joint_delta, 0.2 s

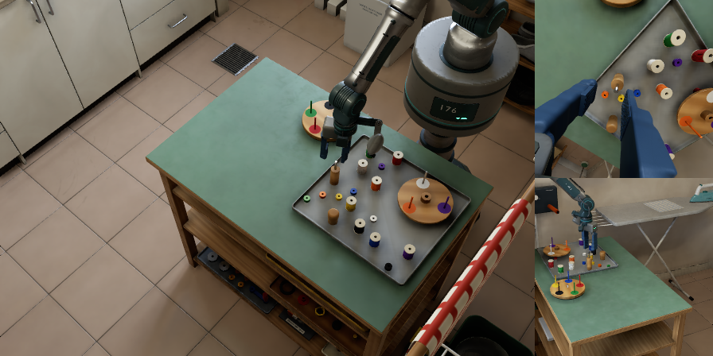R joints 34 40 97 0 43 -35, 513 -321 961, 0 0 -100, -3 100 0, 43. Torso joints 247. Base. Camera 1568 -211 2331, -55 -18 -81, -26 96 -4

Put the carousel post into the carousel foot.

R499524500500478497495
